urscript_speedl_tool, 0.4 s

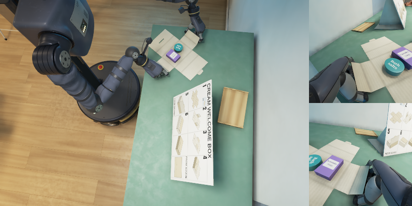R -22 1123 536, 27 92 29, 73 0 -68, 29, tips 15 16 107, 16 77 108, 6 43 74, -10 40 66, -22 39 59. L 159 1122 725, -27 92 -28, -72 0 70, 29, tips 16 -16 107, 16 -77 107, 6 -44 74, -10 -40 66, -22 -39 60. Base. Camera 1121, -5 96 29, 100 5 0

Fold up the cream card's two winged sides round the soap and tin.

speedl(in_tool([0.037, 0.002, -0.004, -0.01, -0.01, -0.01]), a=5) # right
rq_move(177) # right
set_thumb([0.000, 0.000, 0.000]) # right
set_index([0.000, 0.001, -0.003]) # right
set_middle([0.000, 0.000, 0.000]) # right
set_ring([0.000, 0.000, 0.000]) # right
set_little([0.000, 0.000, 0.000]) # right
speedl(in_tool([0.037, 0.000, -0.002, 0.01, 0.00, -0.01]), a=5) # left
rq_move(178) # left
set_thumb([0.000, 0.000, 0.000]) # left
set_index([0.000, 0.000, 0.000]) # left
set_middle([0.000, 0.000, 0.000]) # left
set_ring([0.000, 0.000, 0.000]) # left
set_little([0.000, 0.000, 0.000]) # left
set_base([0.000, 0.000, 0.000])
